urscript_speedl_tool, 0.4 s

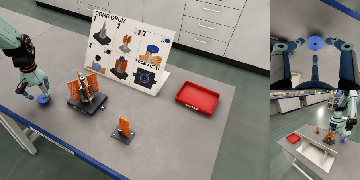R -399 650 575, 0 100 0, -78 0 62, 67, tips 0 -42 146, 36 21 146, -36 21 146. Base. Camera 704, 1 73 68, 100 -1 0

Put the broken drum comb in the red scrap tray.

speedl(in_tool([0.000, 0.000, -0.020, 0.00, 0.00, 0.00]), a=5)
rq_move(155)
set_thumb([0.000, 0.028, 0.002])
set_index([-0.026, -0.016, 0.002])
set_middle([0.027, -0.016, 0.002])
set_base([0.000, 0.000, 0.000])
